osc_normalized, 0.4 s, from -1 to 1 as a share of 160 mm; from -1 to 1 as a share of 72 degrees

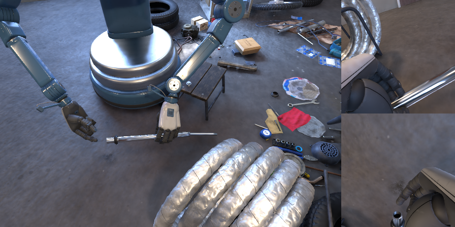R 561 -226 168, 61 77 -20, -1 -24 -97, 37, tips 21 26 176, 22 107 178, 9 62 105, -14 57 94, -30 56 84. L 573 81 95, 5 -35 -93, -100 3 -7, 23, tips 21 -43 176, 29 -88 178, 5 -87 178, -18 -86 172, -39 -85 155. Camera 1190 78 1002, -64 8 -77, 15 99 -3

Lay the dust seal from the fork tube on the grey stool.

[0.022, 0.099, -0.147, 0.052, -0.002, 0.020, 0.45, 0.000, 0.000, 0.000, 0.000, 0.000, 0.000, 0.000, 0.000, 0.000, 0.000, 0.000, 0.000, 0.000, 0.000, 0.000, 0.000, 0.000, 0.000, 0.000, 0.000, 0.000, 0.88, 0.000, 0.000, 0.000, 0.000, 0.000, 0.000, 0.000, 0.000, 0.000, 0.000, 0.000, 0.000, 0.000, 0.000, 0.000]
